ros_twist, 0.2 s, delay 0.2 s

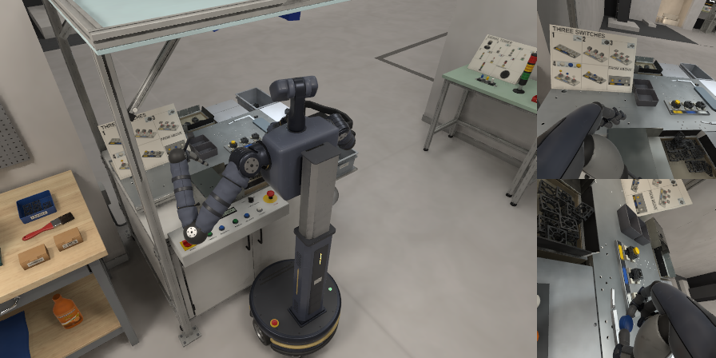R 539 -212 195, 26 -22 -94, 68 74 2, 10, tips 18 29 106, 18 63 108, 7 44 64, -10 42 58, -22 41 52. L 382 307 362, 9 -70 -71, -97 -21 9, 96, tips 15 12 123, 21 -106 124, 4 -106 125, -13 -107 122, -28 -104 102. Base. Camera -937 742 1350, 66 -41 -64, -54 -84 -2

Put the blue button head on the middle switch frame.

right_twist: {linear: {x: 0.178, y: 0.131, z: 0.008}, angular: {x: 0.00, y: 0.00, z: 0.00}}
right_gripper: {position: 0.000}
right_thumb: {thumb_x: 0.000, thumb_y: 0.006, thumb_z: -0.001}
right_index: {index_x: 0.000, index_y: -0.005, index_z: -0.005}
right_middle: {middle_x: 0.000, middle_y: 0.000, middle_z: 0.000}
right_ring: {ring_x: 0.001, ring_y: 0.005, ring_z: -0.010}
right_little: {little_x: 0.000, little_y: 0.000, little_z: 0.000}
left_twist: {linear: {x: 0.000, y: 0.000, z: 0.000}, angular: {x: 0.00, y: 0.00, z: 0.00}}
left_gripper: {position: 0.096}
left_thumb: {thumb_x: 0.000, thumb_y: 0.000, thumb_z: 0.000}
left_index: {index_x: 0.000, index_y: 0.000, index_z: 0.000}
left_middle: {middle_x: 0.000, middle_y: 0.000, middle_z: 0.000}
left_ring: {ring_x: 0.000, ring_y: 0.000, ring_z: 0.000}
left_little: {little_x: 0.000, little_y: 0.000, little_z: 0.000}
cmd_vel: {linear: {x: 0.000, y: 0.000}, angular: {z: 0.00}}
